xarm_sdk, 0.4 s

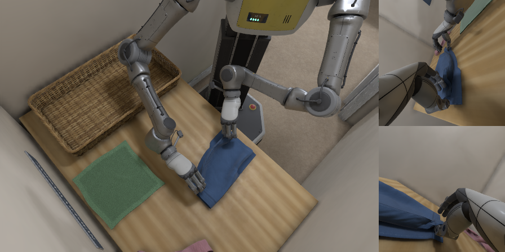R 630 -225 40, 47 47 -75, 58 48 66, 31, tips 15 27 134, 24 74 135, 7 74 135, -11 74 131. L 400 -92 41, 28 29 -92, -94 26 -21, 30, tips 15 -28 134, 24 -74 136, 7 -74 135, -11 -74 131. Base. Camera 926 -310 1089, -46 4 -89, -2 100 6
right.set_servo_cartesian([630.0, -224.9, 40.1, 138.5, -2.7, 131.9])
right.set_gripper_position(252)
right.move_thumb(14.7, 27.1, 134.4)
right.move_index(24.4, 74.0, 135.3)
right.move_middle(6.7, 74.0, 135.4)
right.move_ring(-11.2, 74.4, 131.5)
left.set_servo_cartesian([400.3, -91.7, 40.7, -167.0, 20.0, -100.9])
left.set_gripper_position(244)
left.move_thumb(14.8, -27.7, 134.5)
left.move_index(24.5, -73.6, 135.6)
left.move_middle(6.9, -73.7, 135.4)
left.move_ring(-11.5, -74.3, 131.1)
base.move(0.0, 0.0, 0.0)

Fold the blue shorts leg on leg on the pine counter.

right.set_servo_cartesian([615.3, -239.2, 44.0, 139.3, -2.8, 131.8])
right.set_gripper_position(250)
right.move_thumb(14.3, 26.5, 134.1)
right.move_index(24.4, 74.5, 134.8)
right.move_middle(6.3, 74.1, 135.1)
right.move_ring(-11.1, 74.9, 131.7)
left.set_servo_cartesian([387.5, -104.2, 41.2, -167.6, 19.4, -101.1])
left.set_gripper_position(246)
left.move_thumb(14.6, -27.9, 134.5)
left.move_index(24.6, -74.3, 135.6)
left.move_middle(6.8, -74.3, 135.2)
left.move_ring(-11.4, -74.6, 131.4)
base.move(0.1, 0.0, 0.0)
